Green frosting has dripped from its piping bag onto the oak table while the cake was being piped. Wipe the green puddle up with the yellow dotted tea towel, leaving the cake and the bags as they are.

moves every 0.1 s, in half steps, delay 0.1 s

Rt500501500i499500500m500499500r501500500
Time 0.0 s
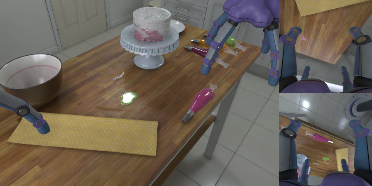C541 R565577378500600500412500452195t500390679i609500679m500609679r391500679 L429581307500600500588500548195t500610679i610500679m500390679r390500679

R489498510497498505500t500512500i488500500m500488500r512500500
R471492525494494513500
R450492540493492524500t500510500i489500500m500489500r511500500
R432496550490492532500t500506499i490500499m500490499r510500499
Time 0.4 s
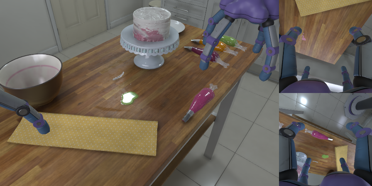C541 R559576382491600496414491450175t500402679i597500679m500597679r403500679 L429581307500600500588500548195t500610679i610500679m500390679r390500679

R420504554492492537500t500505500i489500500m500489500r511500500
R416512554494492541500t500505500i489500500m500489500r511500500
R418520546496494542500t500507500i488500500m500488500r512500500
R421528541498496541500t500508500i489500500m500489500r511500500
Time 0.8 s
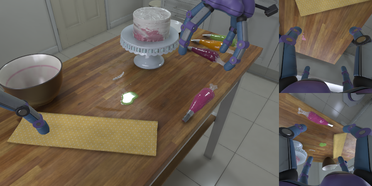C541 R541578392466593489423466446155t500409679i584500679m500584679r416500679 L429581307500600500588500548195t500610679i610500679m500390679r390500679

R425534534500498542500t500509500i489500500m500489500r511500500
R433538529502500543500t500509500i488500500m500488500r512500500
R445538525505502543500t500509500i488500500m500488500r512500500
R457534521507506542500t500509500i488500500m500488500r512500500
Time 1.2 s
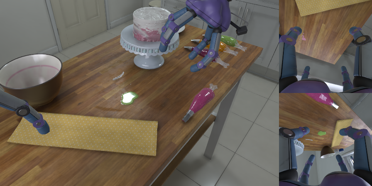C541 R526585398441580489436446445130t500421679i570500679m500570679r430500679 L429581307500600500588500548195t500610679i610500679m500390679r390500679

R470530515510508541500t500509500i490500500m500490500r510500500
R480526506510510541500t500509500i495500500m500495500r505500500
R488522497511512540500t500511500i496500500m500496500r504500500
R495518490512516538500t500507500i499500500m500499500r501500500
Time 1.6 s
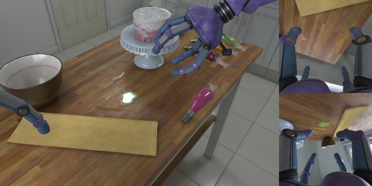C541 R520590401421562498450434444110t500432679i562500679m500562679r438500679 L429581307500600500588500548195t500610679i610500679m500390679r390500679

R501514479513518536500t500506499i487500498m500487498r513500498
R503514472514522534500t500505500i499500500m500499500r501500500
R500516465512522531500t500509499i489500498m500489498r511500498
R495516462510522525500t500502501i505500501m500505501r495500501
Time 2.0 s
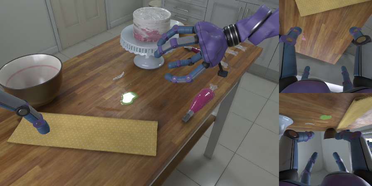C541 R520592397410542515457429444095t500441679i555500678m500555678r445500678 L429581307500600500588500548195t500610679i610500679m500390679r390500679

R492518463509522520500
R494516468506518513500
R493512477503514507500t500499500m500503500r497500500
R490502489503512507500
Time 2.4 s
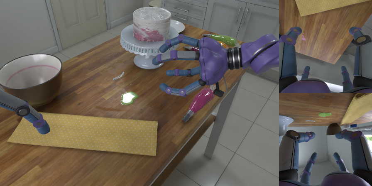C541 R518595391410532529457428446099t500440679i559500679m500559679r441500679 L429581307500600500588500548195t500610679i610500679m500390679r390500679

R490500494503512507500
R491504492502510504500
R488510488501510503500
R488508488501510503500
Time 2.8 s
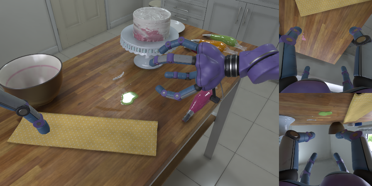C541 R516596389412529536455428448100t500440679i559500679m500560679r440500679 L429581307500600500588500548195t500610679i610500679m500390679r390500679

R486506489501514503500
R477502488502520501500
R468502483503524499500
R464500478500522496500
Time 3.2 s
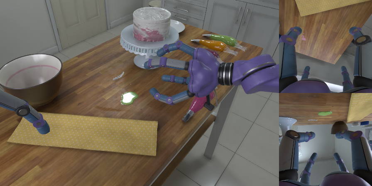C541 R512597387417528548449428453100t500440679i559500679m500560679r440500679 L429581307500600500588500548195t500610679i610500679m500390679r390500679

R463500473496520491500
R460502466493516484500
R457504462491510476500
R457508460490502470500
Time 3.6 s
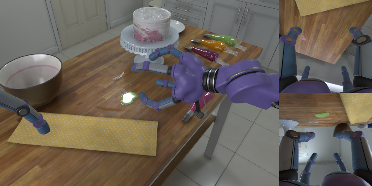C541 R504597381426539555436433462100t500440679i559500679m500560679r440500679 L429581307500600500588500548195t500610679i610500679m500390679r390500679

R457510462487496467500
R460512469485492463500
R462510474485488463500
R461510479484484465500
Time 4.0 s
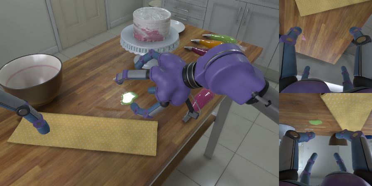C541 R496600374435561546424446464100t500440679i559500679m500560679r440500679 L429581307500600500588500548195t500610679i610500679m500390679r390500679

R462510482484484465500
R463510484484484465500
R464512485486482466500
R466514486486482466500
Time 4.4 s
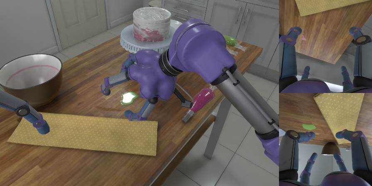C541 R489603369447579531418461459100t500440679i559500679m500560679r440500679 L429581307500600500588500548195t500610679i610500679m500390679r390500679

R467518485486482466500
R471524482486484466500
R475530480489484465500
R477532479489482465500
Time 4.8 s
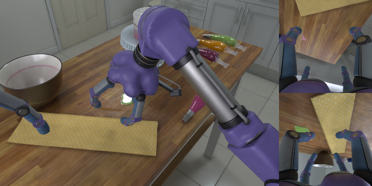C541 R483608365465592517416477451100t500440679i559500679m500560679r440500679 L429581307500600500588500548195t500610679i610500679m500390679r390500679

R479536478489482465500
R482538480489484465500
R485536479489486468500
R488532481489488472500
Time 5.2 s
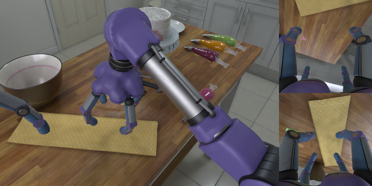C541 R480616360487599505419492442100t500440679i559500679m500560679r440500679 L429581307500600500588500548195t500610679i610500679m500390679r390500679

R493526484493490477500
R497518489496492484500
R498510492496494491500
hold
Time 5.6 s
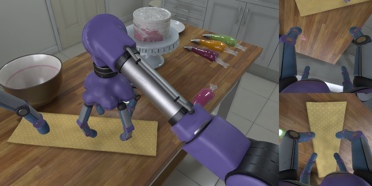C541 R479620358499600500422500437100t500440679i559500679m500560679r440500679 L429581307500600500588500548195t500610679i610500679m500390679r390500679

hold
hold
R500510500
R500522500
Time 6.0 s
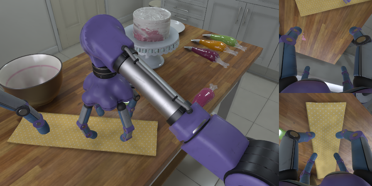C541 R479621357499600500422499437100t500440679i559500679m500560679r440500679 L429581307500600500588500548195t500610679i610500679m500390679r390500679

R500532500501498498500
R499534497
R499530497
R500522500
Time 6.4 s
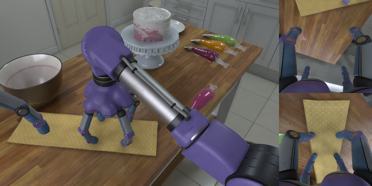C541 R479628357500600500423500436100t500440679i559500679m500560679r440500679 L429581307500600500588500548195t500610679i610500679m500390679r390500679

R500516500
R500516500
hold
R503516499i499500500
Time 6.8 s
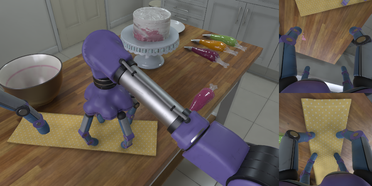C541 R479628357500600500423500436100t500440679i561500679m501559679r441500678 L429581306500600500588500548195t500610679i610500679m500390679r390500679

Rr498500501
hold
Rm499500501
hold
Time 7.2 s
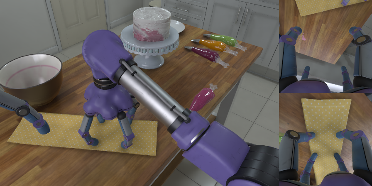C541 R479628357500600500423500436100t500440679i560500678m501560679r441500679 L429581306500600500588500548195t500610679i610500679m500390679r390500679

Rm498501501
R501512498i498500501r498500501
R501508498
R501506498t500500499r497500501
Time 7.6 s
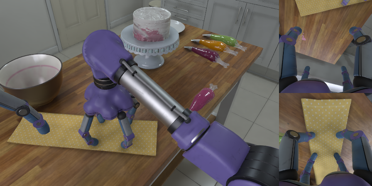C541 R479628357500600500423500436100t500440679i560500679m500560679r441500679 L429581307500600500588500548195t500610679i610500679m500390679r390500679

hold
Ri499500500r498501500
hold
Rt500500501m499501500
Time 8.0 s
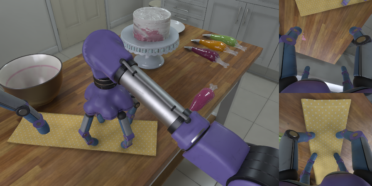C541 R479628357500600500423500436100t500440678i559500679m500560679r440500679 L429581307500600500588500548195t500610679i610500679m500390679r390500679

hold
hold
hold
R500506500t500501500i498500500m499499500r499500501
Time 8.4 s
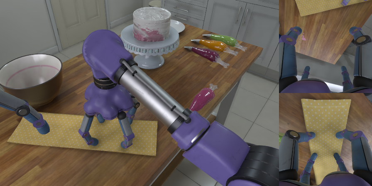C541 R479628357500600500423500436100t500440679i559500679m500560679r440500679 L429581307500600500588500548195t500610679i610500679m500390679r390500679

Rt500512500i488500500m500488500r511500500
Rr512500500
Rt500512500i488500500m501488500r512500500
Rt500513500i488500500m501487500r512500500
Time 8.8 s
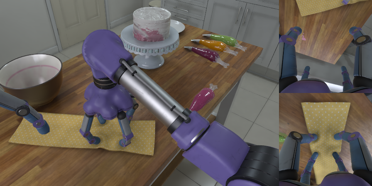C541 R479628357500600500423500436078t500451679i549500679m500550679r450500679 L429581307500600500588500548195t500610679i610500679m500390679r390500679

Rt500513500i488500500m500487500r512500500
Rt500513500i488500500m500487500r513500500
Rt500513500i487500500m500487500r513500500
Rt500513500i487500500m500487500r513500500
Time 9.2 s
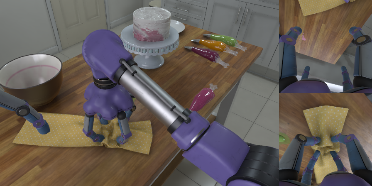C541 R479628357500600500423500436049t500467679i536500679m500536679r463500679 L429581307500600500588500548195t500610679i610500679m500390679r390500679

Rt500513500i487500500m500487500r513500500
Rt500512499i487500499m500486499r514500499
Rt500506499i488500499m500488499r514500499
Rt500505499i493500499m500493499r507500499
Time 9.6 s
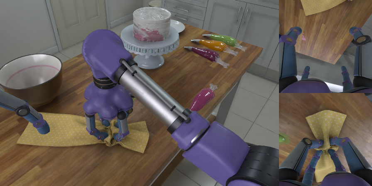C541 R479628357500600500423500436023t500480679i523500680m500523680r476500680 L429581307500600500588500548195t500610679i610500679m500390679r390500679

Ri493500500m500498499r502500499
Rt500508497i490500495m500488494r511500494
Rt500516491i477500486m500475486r525500486
Rt500522486i469500478m500466478r534500479
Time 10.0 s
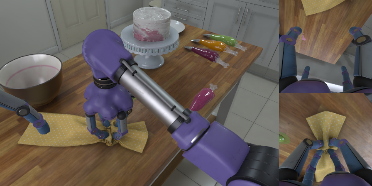C541 R479628357500600500423500436017t500483679i519500679m500520679r480500679 L429581307500600500588500548195t500610679i610500679m500390679r390500679

Rt500519488i472500481m500470481r529500482
Ri474500484m500472483r527500484
R503502499t500517490m500473483
R503496499
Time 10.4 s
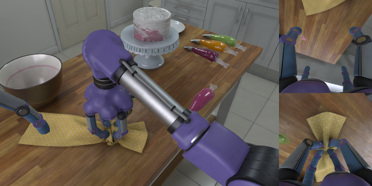C541 R479628357500600500423500436015t500484678i518500678m500519679r481500678 L429581307500600500588500548195t500610679i610500679m500390679r390500679

R504482509502500501500
R505464522i475500484r526500484
R507452542502500504500i476500484m500474484
R513448559504500505500
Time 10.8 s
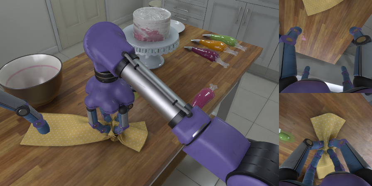C541 R480621362499600502423500436014t500484678i517500678m500518678r481500678 L429581307500600500588500548195t500610679i610500679m500390679r390500679

R517460576504500505500t500516490i477500485r525500485
R518476586505500503500
R519492591505500503500
R520500594505500503500m500475485
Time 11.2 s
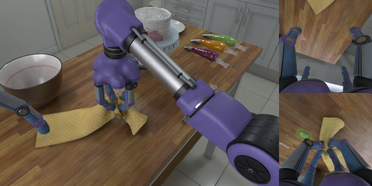C541 R483616376497600504423500436014t500484678i517500678m500518678r481500678 L429581307500600500588500548195t500610679i610500679m500390679r390500679

R521502597505500503500
R521504597507500504500
R517504580m500475484
R512502557505500503500
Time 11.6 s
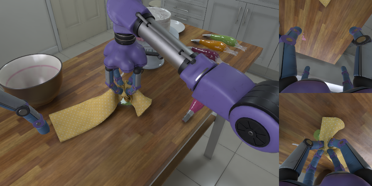C541 R488617398495600506423500436014t500484678i517500678m500518678r481500678 L429581307500600500588500548195t500610679i610500679m500390679r390500679

R506500532
R503500514503500502500
hold
hold
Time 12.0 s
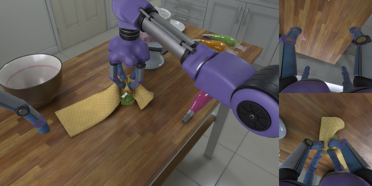C541 R489617402493599508423500436014t500484678i517500678m500518678r481500678 L429581307500600500588500548195t500610679i610500679m500390679r390500679

hold
hold
hold
hold
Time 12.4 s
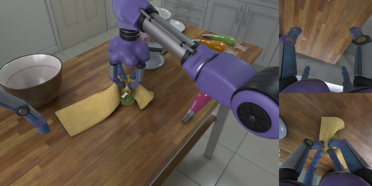C541 R489617402493599508423500436014t500484678i517500678m500518678r481500678 L429581307500600500588500548195t500610679i610500679m500390679r390500679

hold
hold
hold
R500516504
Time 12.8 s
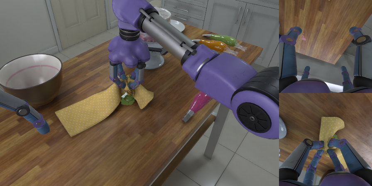C541 R489617402493599508423500436014t500484678i517500678m500518678r481500678 L429581307500600500588500548195t500610679i610500679m500390679r390500679

R499530509
R500544512
R502544513
R500536507
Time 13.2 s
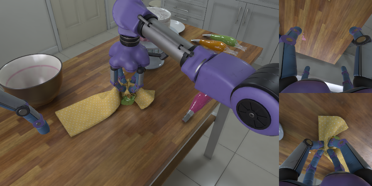C541 R489625404494600508423500436014t500484678i517500678m500518678r481500678 L429581307500600500588500548195t500610679i610500679m500390679r390500679

R499522502
R499512490
R499508478i476500485
R499506467t500517490m500475484r525500484
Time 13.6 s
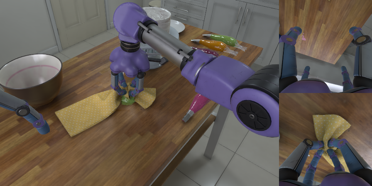C541 R489627403493599508423500436014t500484678i517500678m500517678r481500678 L429581307500600500588500548195t500610679i610500679m500390679r390500679

R503506460
R516506454
R524506453
R501506456
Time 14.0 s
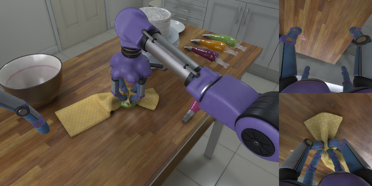C541 R491627394493599509423501436014t500484678i517500678m500517678r481500678 L429581307500600500588500548195t500610679i610500679m500390679r390500679

R466504460
R443504463497500498500
R446504462495500497500
R480504460495500497500
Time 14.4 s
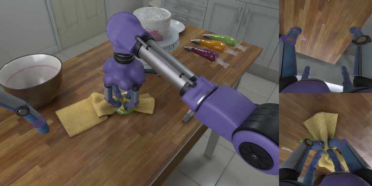C541 R483627387494600508423500436014t500484678i517500678m500517678r481500678 L429581307500600500588500548195t500610679i610500679m500390679r390500679

R518504455495500497500
R542504453495500497500
R540506454495498497500
R504504458493498496500
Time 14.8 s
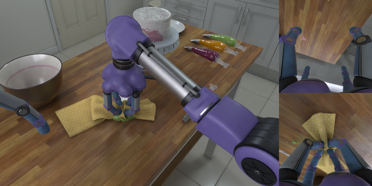C541 R488627378496600506423500436014t500484678i517500678m500517678r481500678 L429581307500600500588500548195t500610679i610500679m500390679r390500679

R467504461493500496500
R449504464
R455504466
R479504469
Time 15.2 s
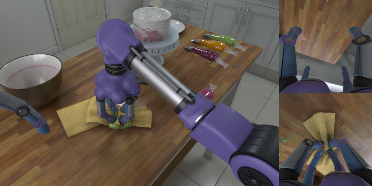C541 R481627371497600503423500436014t500484678i517500678m500517678r481500678 L429581307500600500588500548195t500610679i610500679m500390679r390500679

R499504474
R508504484
hold
hold
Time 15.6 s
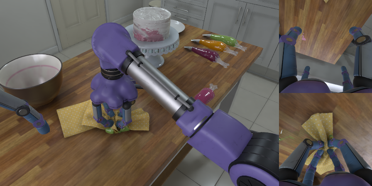C541 R481627367497600503423500436014t500484678i517500678m500517678r481500678 L429581307500600500588500548195t500610679i610500679m500390679r390500679

hold
hold
hold
hold
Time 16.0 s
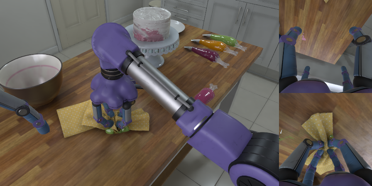C541 R481627367497600503423500436014t500484678i517500678m500517678r481500678 L429581307500600500588500548195t500610679i610500679m500390679r390500679

hold
hold
hold
hold
